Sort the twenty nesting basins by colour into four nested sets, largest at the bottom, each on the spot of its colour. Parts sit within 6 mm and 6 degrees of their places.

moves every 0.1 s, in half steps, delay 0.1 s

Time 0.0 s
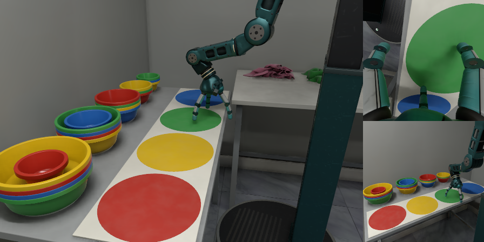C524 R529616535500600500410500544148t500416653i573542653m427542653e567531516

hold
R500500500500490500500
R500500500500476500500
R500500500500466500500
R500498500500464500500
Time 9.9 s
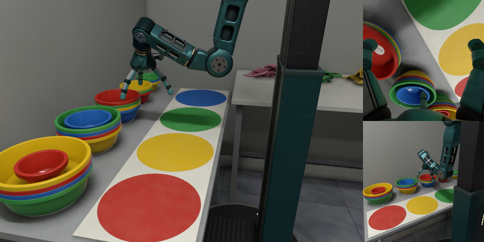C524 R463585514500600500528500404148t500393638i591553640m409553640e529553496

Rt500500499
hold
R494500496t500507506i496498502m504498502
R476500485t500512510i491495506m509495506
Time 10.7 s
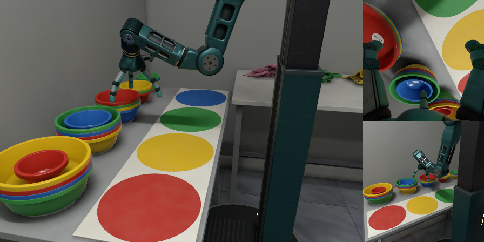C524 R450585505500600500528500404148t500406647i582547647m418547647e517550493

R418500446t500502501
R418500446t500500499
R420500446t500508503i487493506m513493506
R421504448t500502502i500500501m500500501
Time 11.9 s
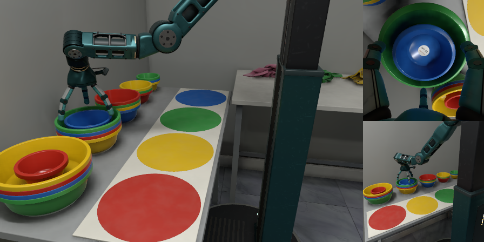C524 R416591483500600500528500404148t500409649i578545649m422545649e486530481

R502508500
R504514498
R504520498
R500524500
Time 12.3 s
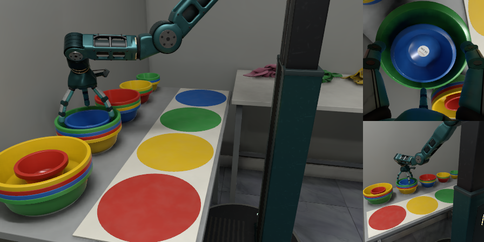C524 R417594483500600500528500404148t500409649i578545649m422545649e486531481

R500524500
R500520500t500506503i497498502m503498502
R500512500t500508503i495497503m504497503
R500506500
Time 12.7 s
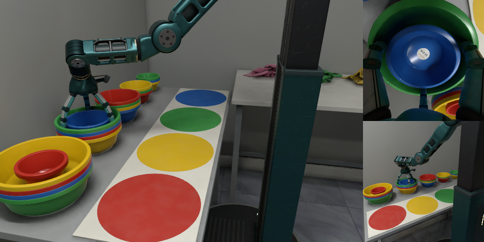C524 R417598483500600500528500404148t500413651i576544651m424544651e485530481

Rt500500499i498499501m502499501
Rt500512504i482489506m518489506
Rt500526506i463479507m536479507
Rt500538506i451472504m549472504
Ri452472504
Rt500534506i457475505m543475505
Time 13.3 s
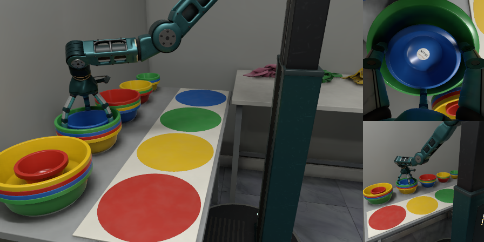C524 R417598483500600500528500404148t500414651i574542651m427542652e485530481

Rt500527506i465479507m535480506
Rt500522505i472484506m527484506
R500500500t500516504i480488506m520488505
R500486500t500514504i483489506m516490505
R500468502t500512504i485491505m514491505
R500446502t500511504i487491505m513492505
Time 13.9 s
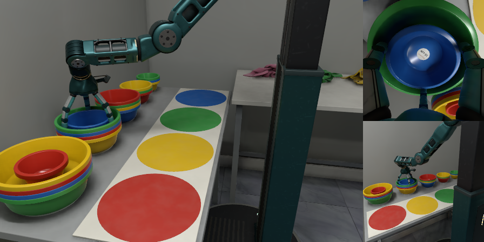C524 R417597482500600500528500404148t500414651i574543651m426543652e486530481

R500432500t500518505i479487506m520487506
R500434500t500523506i473483507m527483507
R500444500t500532506i461476506m539476506
R500460500i461476506m539476506
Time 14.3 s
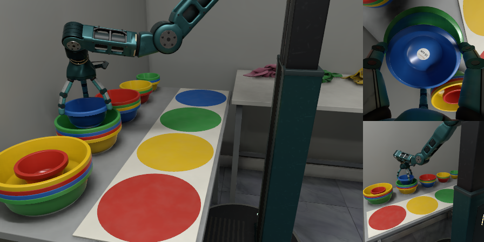C524 R417582483500600500528500404148t500414651i574543651m427542652e486531481

R500472500t500527505i467479506m532480506
R500486500t500523505i472482506m527483506
Rt500520505i476484506m523485506
Rt500517505i480486506m520487506
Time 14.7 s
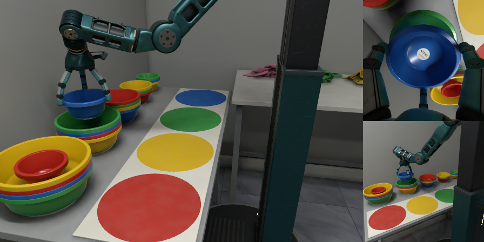C524 R417577483500600500528500404148t500414651i574543652m427542652e485530481

Rt500515504i483488505m517488505
R500498504500502500500t500513504i486490505m514490505
R505498522500512500500i487490505m513490504
R509496544500524500500i487490505m512490504
R514496560500532500500t500516504i483488505m516488505
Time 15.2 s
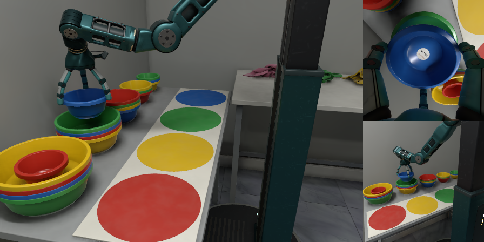C524 R418577486500600500522500402148t500413651i574543651m426543652e485530483

R514498568500536500500t500523506i474482507m525483507
R516500572500536500500i474482507m525483507
R518500580500534498500t500521505i477483506m523484506
R521498589500528498500t500518505i480485506m519486506
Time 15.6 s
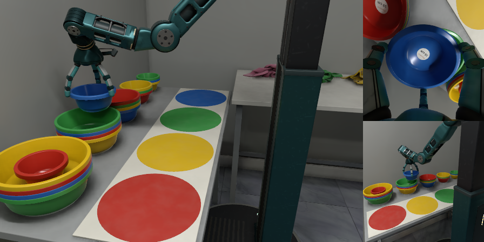C524 R421577501500600500495500400148t500414651i574543651m427542652e485531491

R521498599502520500500t500516505i482486506m517487506
R523500603502508500500t500515504i484487505m515488505
R523498603500498500500t500515504i486488505m514488505
R525500601500490500500i486488505m514488505
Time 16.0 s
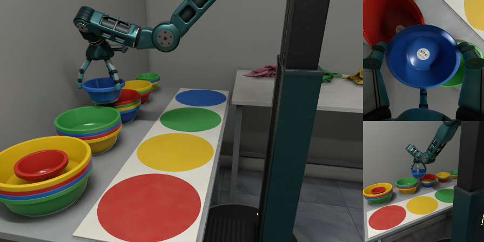C524 R425577520500600500484500401148t500414651i574543651m426543652e487533499

R523500601502484500500t500514504i486488505m513489505
R523500603502480500500i487488505m513489505
R523498601500478500500t500521505i478483506m522483506
R523498601500478500500t500532506i464475506m536475506
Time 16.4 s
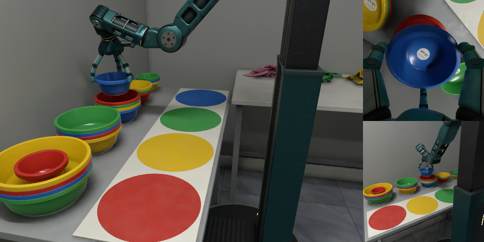C524 R431577546500600500497500400148t500414651i574543651m426543652e492535512

R523500603502476500500i463475506m536475506
R523500603502476502500t500526505i471479506m528479506
R523498601502478502500t500522505i477482506m523483506
R525498601502478500500t500518505i481484506m518485506
